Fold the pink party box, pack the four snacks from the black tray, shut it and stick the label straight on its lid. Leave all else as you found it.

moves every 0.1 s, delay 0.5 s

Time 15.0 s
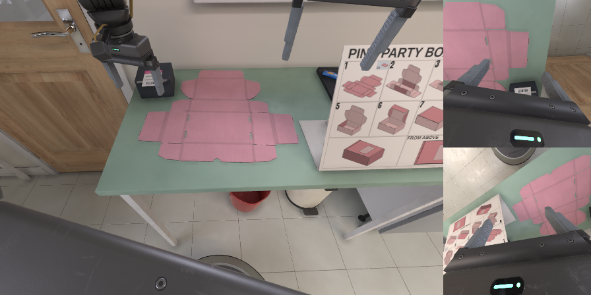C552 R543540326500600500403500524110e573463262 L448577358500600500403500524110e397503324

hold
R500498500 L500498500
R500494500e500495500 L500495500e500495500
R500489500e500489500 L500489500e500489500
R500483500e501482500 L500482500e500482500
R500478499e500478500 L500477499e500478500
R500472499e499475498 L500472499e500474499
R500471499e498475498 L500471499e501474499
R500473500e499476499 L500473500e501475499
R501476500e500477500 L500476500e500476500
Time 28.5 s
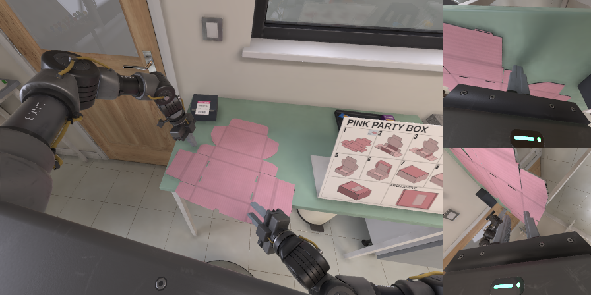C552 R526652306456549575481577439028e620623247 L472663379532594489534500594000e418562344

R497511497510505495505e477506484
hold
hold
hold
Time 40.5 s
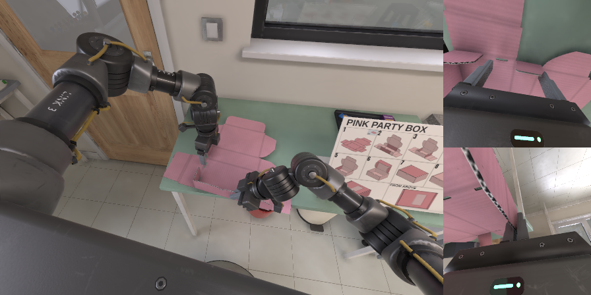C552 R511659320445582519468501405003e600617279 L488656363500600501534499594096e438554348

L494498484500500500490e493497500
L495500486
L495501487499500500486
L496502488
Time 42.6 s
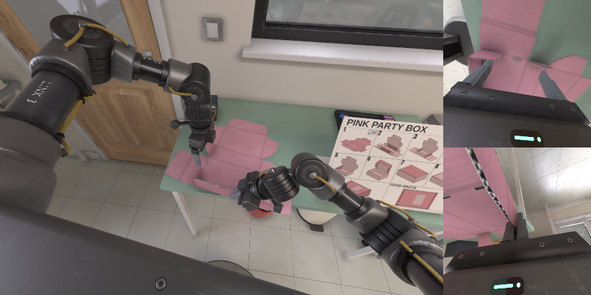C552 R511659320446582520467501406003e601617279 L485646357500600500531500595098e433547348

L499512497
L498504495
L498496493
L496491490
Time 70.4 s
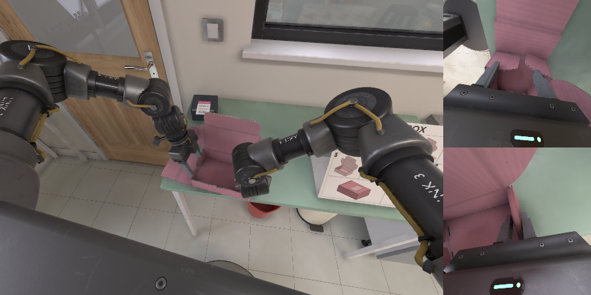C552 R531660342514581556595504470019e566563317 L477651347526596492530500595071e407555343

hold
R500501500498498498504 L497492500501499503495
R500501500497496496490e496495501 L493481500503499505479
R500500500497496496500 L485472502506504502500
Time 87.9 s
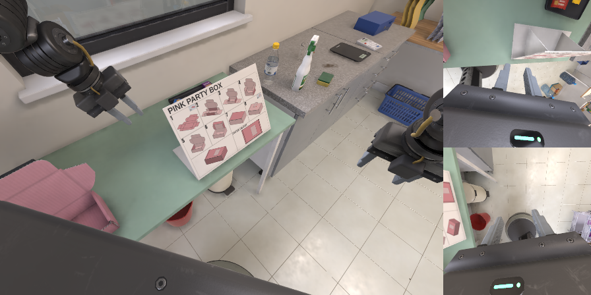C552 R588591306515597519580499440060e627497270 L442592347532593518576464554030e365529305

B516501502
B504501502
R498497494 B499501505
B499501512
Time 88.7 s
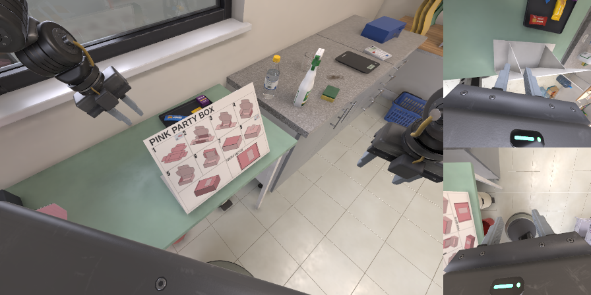C552 R588591306515597519580499440060e628497272 L442592347532593517576464554030e366529308

L498499497 B500501548
B500501554
L500500499 B500501560
B500501566
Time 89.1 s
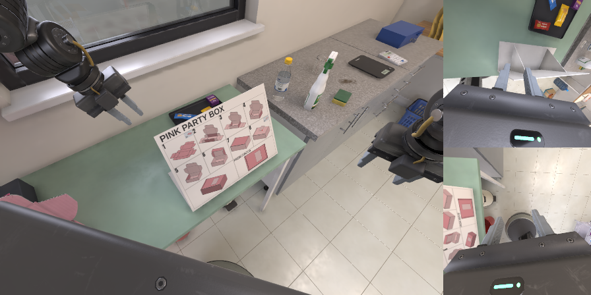C552 R588591306515597519580499440060e628497273 L442592347532593518576464554030e365529308

B500501570
B500501575
R498499499 B499501577
L499499499 B499501582
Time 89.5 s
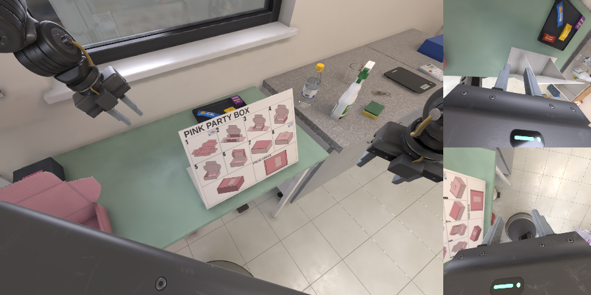C552 R588591306515597519580499440060e629497270 L442592347532593518576464554030e367530311

B500501585
R500500500 B500501586
L500500500 B500501587
B499501589
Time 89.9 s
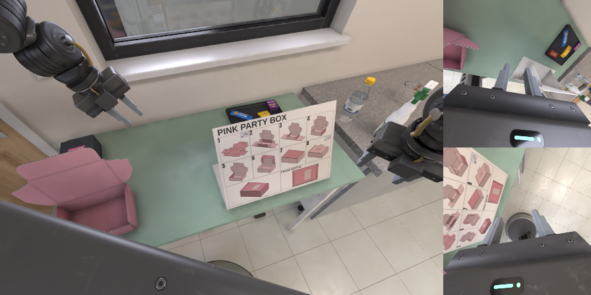C552 R588591306515597519580499440060e629497269 L442592347532593518576464554030e368530311

B499501591
B499501591
B500501589
B500501588
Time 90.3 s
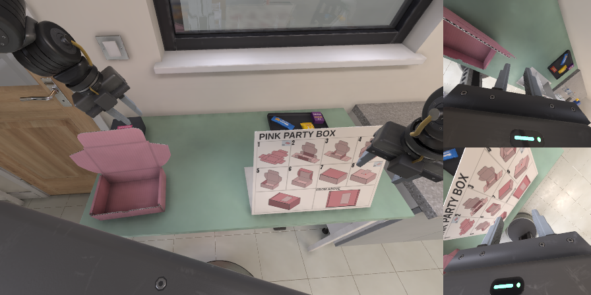C552 R588591306515597519580499440060e629497269 L442592347532593518576464554030e368530311

B499501588
B499501585
B499501582
B499501579
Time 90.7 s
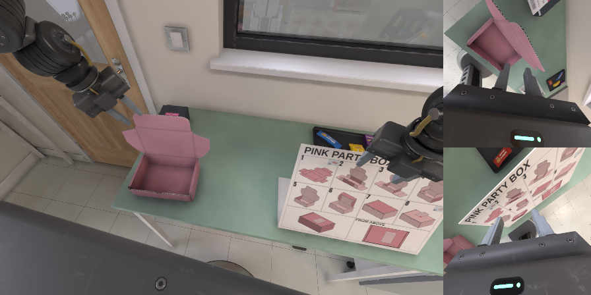C552 R588591306515597519580499440060e629497269 L442592347532593518576464554030e368530311

B499501575
B499501571
B499501565
L501500500 B499501560
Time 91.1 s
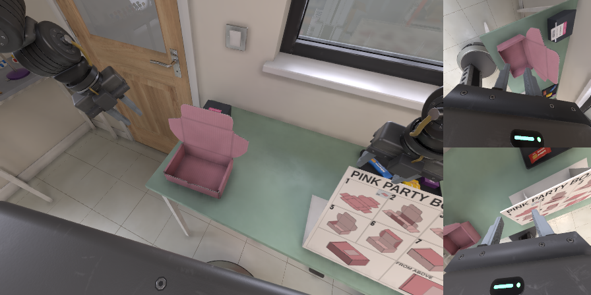C552 R588591306515597519580499440060e629497269 L442592347532593518576464554030e368530311

B500501554
R501500499 B499501549
L501500500 B499501543
B499501537
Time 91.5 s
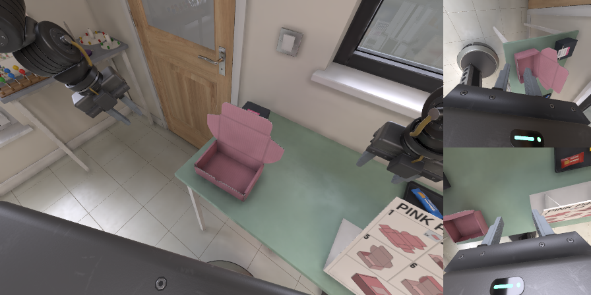C552 R588591306515597519580499440060e629497270 L442592347532593518576464554030e367530310

B500501530
B499501522
R501500499 B499501515
L502500500 B499501509
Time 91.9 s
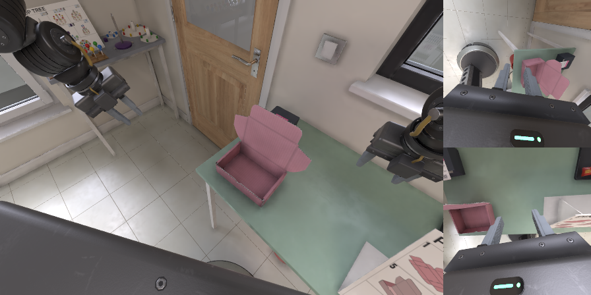C552 R588591306515597519580499440060e629497271 L442592347532593518576464554030e367530309

hold
hold
R501500500
hold
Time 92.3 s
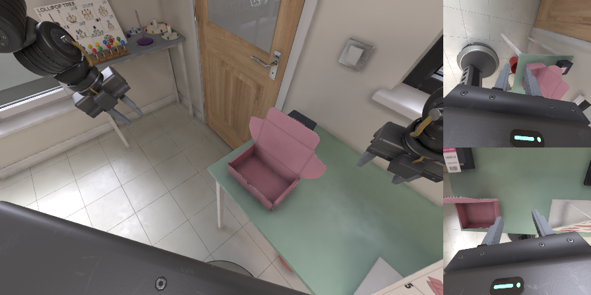C552 R588591306516597519580499440060e628497273 L442592347532593518576464554030e366530308

hold
hold
R524514497500497500500 B500500500
R548528495500495500500
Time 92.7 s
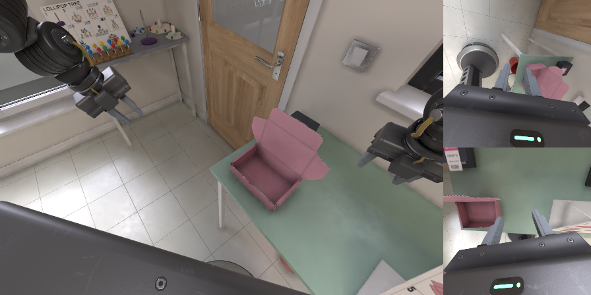C552 R588591306515597519580499440060e628497273 L442592347532593518576464554030e366529308

R566539492500494501500
R570540491500493501500e553550450
R568539489501493500500
R565537488501492500503
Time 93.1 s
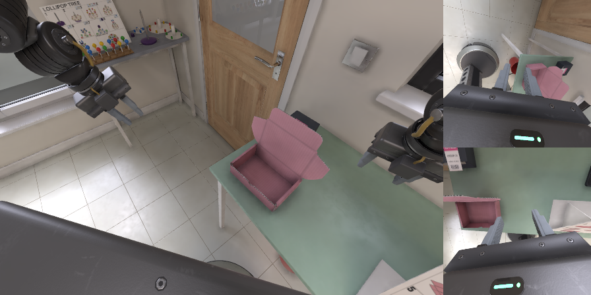C552 R588591306515597519580499440060e628497273 L442592347532593518576464554030e366529308

R563534483501492499500
R564533478500491499497
R564531470500490499500
R564529465501489500491
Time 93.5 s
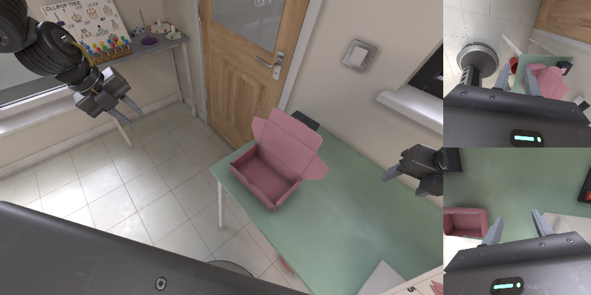C552 R611605303512597520585500447060e645513260 L442592347532593518576464554030e365529308

R562527461501489500500
R560525460501489500500
R559524460500489499500
R560524460500489499496
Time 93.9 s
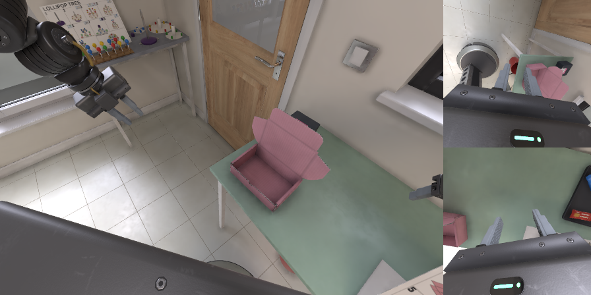C552 R636618297511597521590500457063e659531237 L442592347532593518576464554030e366529308

R561525460500489499500
R561525459500488499500
R560525459500488499500
R556522462501489499500
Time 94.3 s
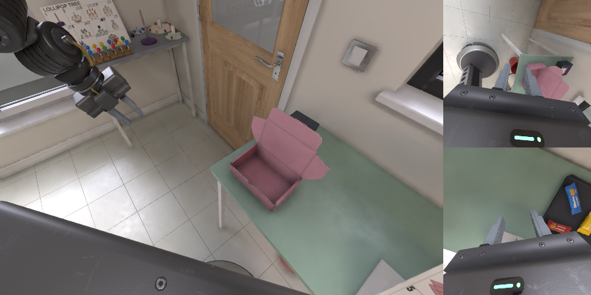C552 R658628283506597523595501470054e661547211 L442592347532593518576464554030e365530308

R538514475501493499500
R518506490500497499503
hold
hold
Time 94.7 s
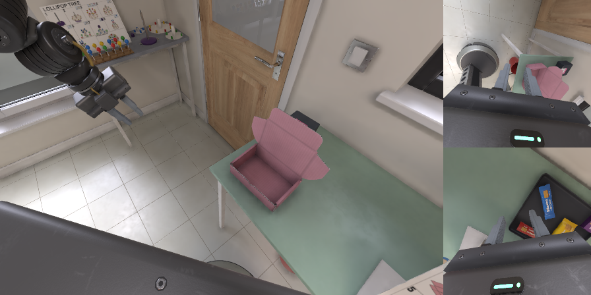C552 R681638268503597524599500485050e658555197 L442592347532593518576464554030e365530308

R500499501500500500495
hold
hold
hold
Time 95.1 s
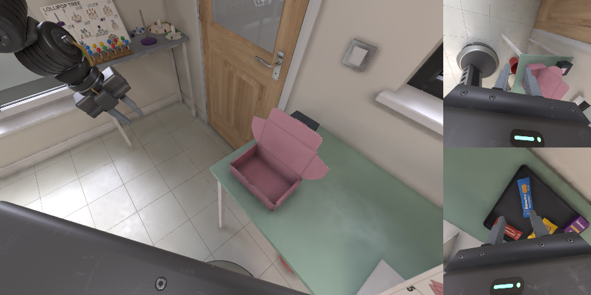C552 R694643259501597524600500493052e658555196 L442592347532593518576464554030e365529308

hold
hold
hold
R499500501
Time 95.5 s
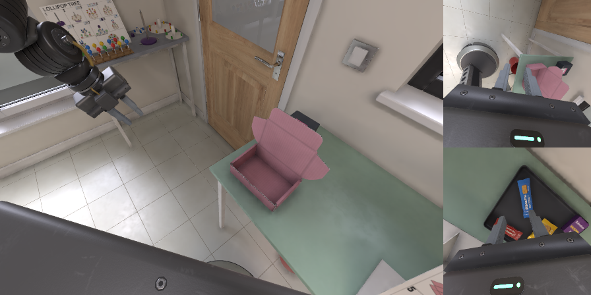C552 R694643259502597524600500493048e658555196 L442592347532593518576464554030e366529308

R498500502
hold
hold
hold
R508517504500501496500
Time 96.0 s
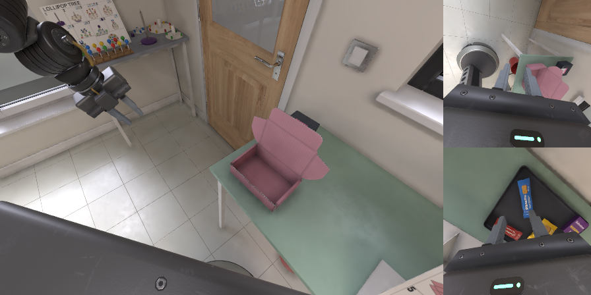C552 R694643259502597524600500493048e658555196 L442592347532593518576464554030e366529308

R516535509500502492500
R522548513499502492500
R521546515e508502544 Le500500501
R515535511500501498500e504508534
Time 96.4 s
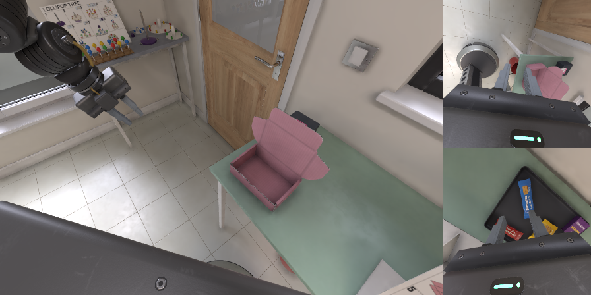C552 R693643260502597524600500493048e658554197 L442592347532593518576464554030e365529308

R506525505
R501516501
R500506500501500499496
hold
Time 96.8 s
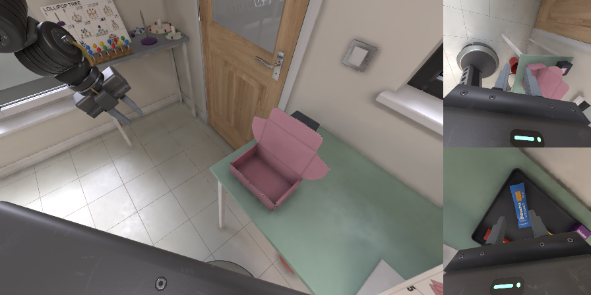C552 R699655264509597523599493491048e660553204 L442592347532593518576464554030e366529308

R500502500
hold
hold
hold
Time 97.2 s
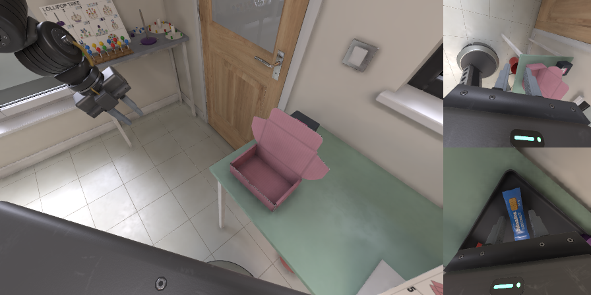C552 R701663265510597523599492490048e661555214 L442592347532593518576464554030e365529308

R500499500500500500496
hold
R500500500500500500496
R500500500
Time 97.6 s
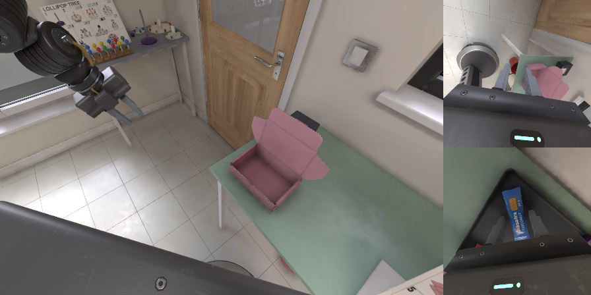C552 R701664265511597524599491490046e661556214 L442592347532593518576464554030e365529308

R500500500500500500496
hold
R500500500500500500496
hold
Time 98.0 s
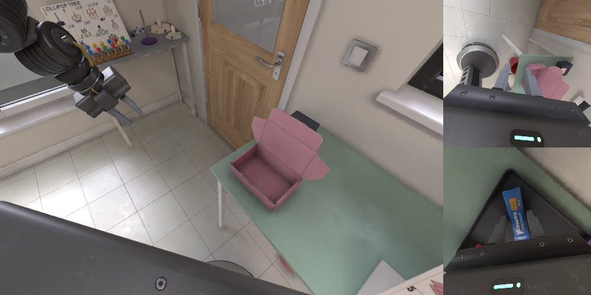C552 R702664266511597524599491490036e661556214 L442592347532593518576464554030e365529308

R500500500500500500496
hold
hold
R500500500500500500505
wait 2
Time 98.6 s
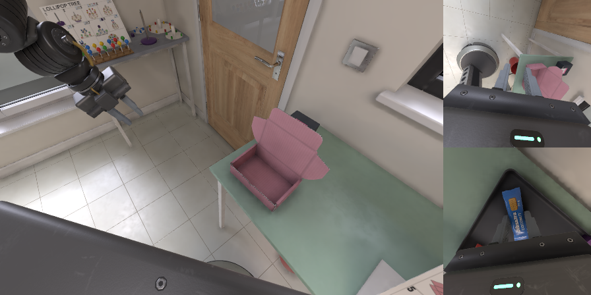C552 R702664266511597524599491490031e661556214 L442592347532593518576464554030e365529308

R499486499
R497470499
R485453495500501500500
R469448494500502500500
R451457505500505501500
R440472522500508502500
R435487536500511502500
R434493543500512502500
R433495544500512502500
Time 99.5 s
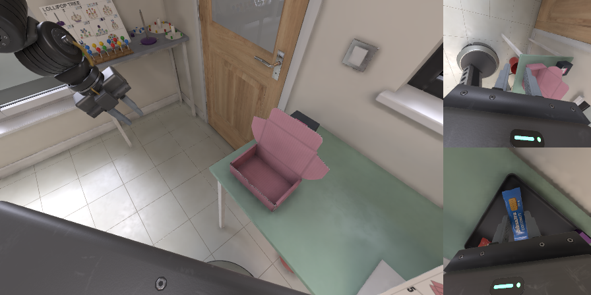C552 R700655265511596524599491490031e660553207 L442592347532593518576464554030e365529308

R433494543501511502500
R433494541501511502500e506497559
R434494540501512502500
R432494539501512502500
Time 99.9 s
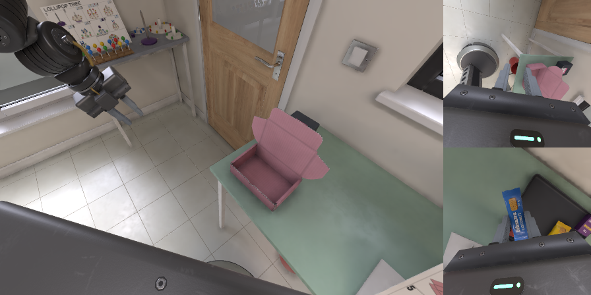C552 R683643269512596523598492483031e659551200 L442592347532593518576464554030e366530309

R430496534500513502500
R426496526500513502500e483495585
R424496517500514502500e474486591
R422497509501514502500e461477597
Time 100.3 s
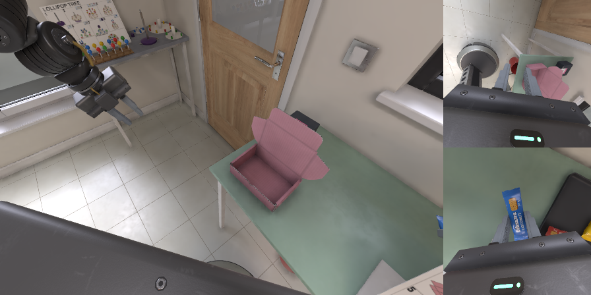C552 R655641286514597522594494466031e662551216 L442592347532593518576464554030e365529308

R422498503501514502500e445471600
R421498500500514502500e430475599
R422498501500514502500e415475593
R423498508500513501500e408481581
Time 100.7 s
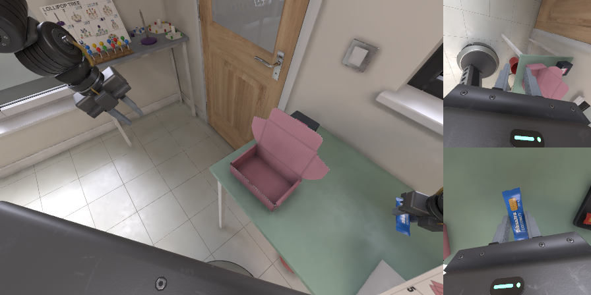C552 R629639298515597520587496452031e659550245 L442592347532593518576464554030e365529308

R427500518500511501500e412487562
R431500532500508501500
R437500543
R442501552
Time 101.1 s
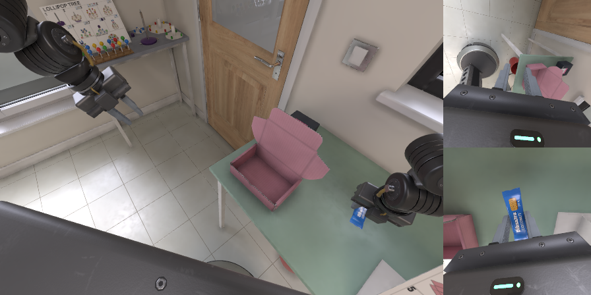C552 R604638301517597520579499439031e640541282 L442592347532593518576464554030e365530308

R445501555
R447501557e452502514
R447501557
R447504557
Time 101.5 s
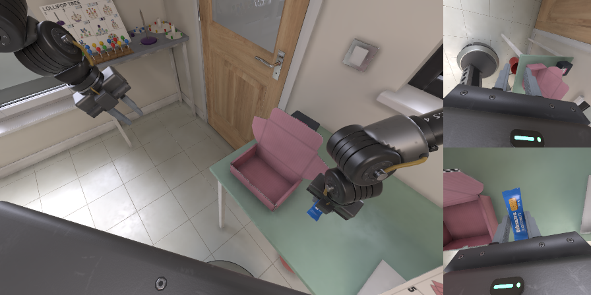C552 R573637306519597517568499427031e608535306 L442592347532593518576464554030e366529308

R450510555
R463526546
R477543534
R491553519
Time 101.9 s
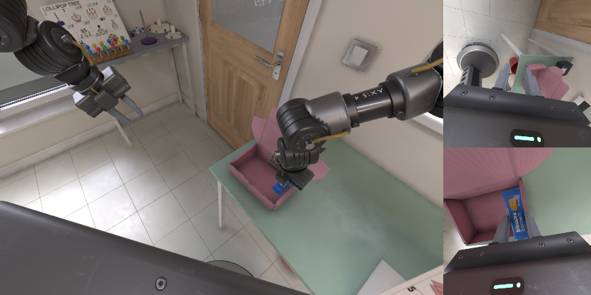C552 R554638323519597516567499426031e588537313 L442592347532593518576464554030e365529308

R499552508e492551498
R503539502
R503525500
R503512500
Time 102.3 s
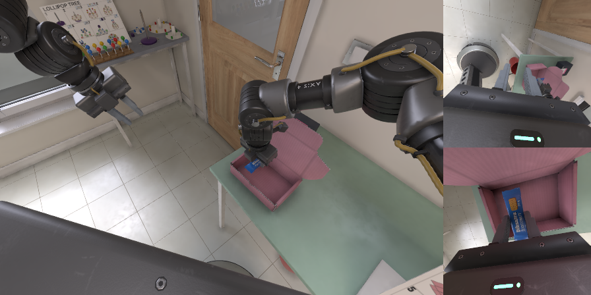C552 R533642346519597515567499426031e568543316 L442592347532593518576464554030e366529308

R501507499500500500515
R501503500500500500509
R501502500
hold
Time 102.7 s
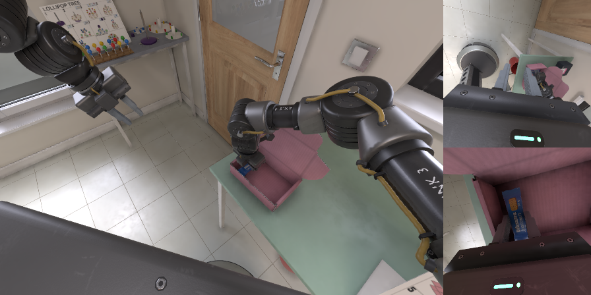C552 R530660350518597516567500426031e562560316 L442592347532593518576464554030e366529308

hold
R500500500
hold
hold
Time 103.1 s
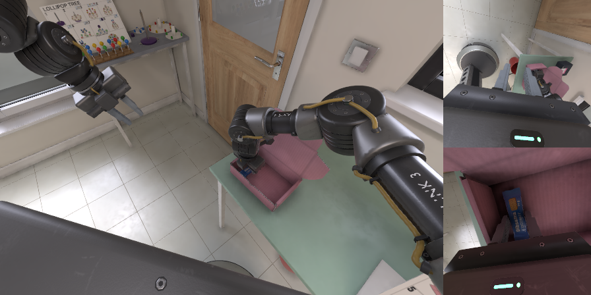C552 R530664351518597516567500426040e562562315 L442592347532593518576464554030e366529308

R500483500
R500464498
R504445492
R509441482e523450502
R526454467e534453499
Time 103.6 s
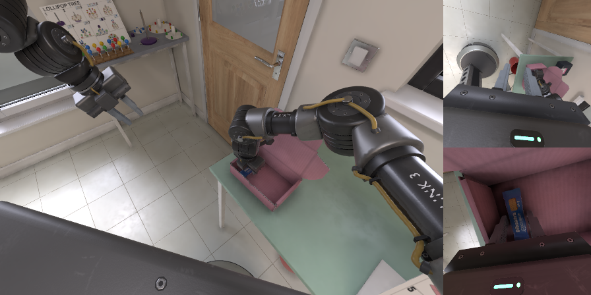C552 R530664351518597516567500426040e562563315 L442592347532593518576464554030e366529308

R541475453e548465495
R552491444e552473492
R556496442e549479490
R556496442e547482488
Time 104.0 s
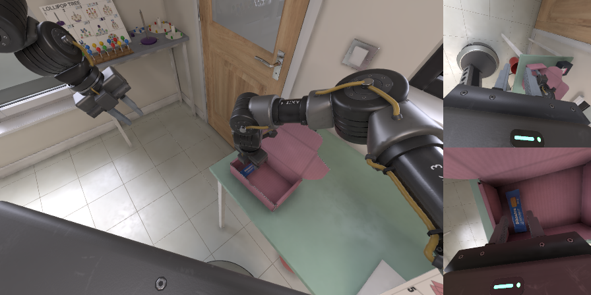C552 R531650349518597517567500426040e565555316 L442592347532593518576464554030e366529308

R554497441e548491486
R555497443e550495483
R557497447499498500500e555498478
R564498455499492500500e566500468
